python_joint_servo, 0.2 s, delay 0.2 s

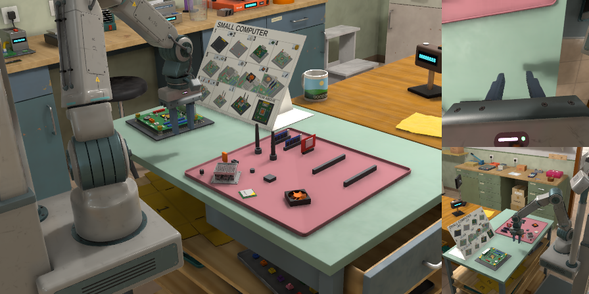R joints -77 19 -49 122 20 46 101, 387 226 76, 0 1 -100, -100 -7 0, 40. Torso joints 413. Base. Camera -265 -983 626, 49 77 -41, 83 -56 -6
arm.servo_j([-1.342, 0.333, -0.855, 2.137, 0.353, 0.808, 1.770])
arm.gripper.move(0.040)
torso.move(0.413)
base.move(0.000, 0.000, 0.000)

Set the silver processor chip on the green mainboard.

arm.servo_j([-1.231, 0.206, -0.982, 2.315, 0.263, 0.723, 1.732])
